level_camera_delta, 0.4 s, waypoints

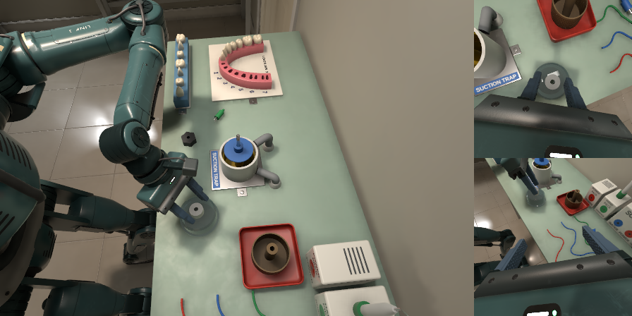R -169 448 -66, 43 60 67, 90 -28 -32, 110. L -102 537 200, 43 88 -21, -46 1 -89, 46. Base. Camera 609, -2 86 51, 100 2 0

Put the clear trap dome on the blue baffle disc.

R500500500 L500510500500499499500 B500500500
